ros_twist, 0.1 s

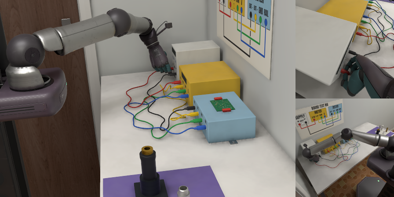R 576 480 32, 42 38 -82, 4 -91 -41, 0, tips 16 38 104, 18 60 107, 6 45 63, -10 43 56, -22 42 51. Base. Camera 342 -1235 608, 7 92 -38, 99 -10 -7

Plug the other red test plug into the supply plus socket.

twist: {linear: {x: -0.015, y: -0.007, z: -0.005}, angular: {x: 0.00, y: 0.00, z: 0.00}}
gripper: {position: 0.001}
thumb: {thumb_x: 0.000, thumb_y: 0.000, thumb_z: 0.000}
index: {index_x: 0.000, index_y: 0.000, index_z: 0.000}
middle: {middle_x: 0.000, middle_y: 0.000, middle_z: 0.000}
ring: {ring_x: 0.000, ring_y: 0.000, ring_z: 0.000}
little: {little_x: 0.000, little_y: 0.000, little_z: 0.000}
cmd_vel: {linear: {x: 0.000, y: 0.000}, angular: {z: 0.00}}
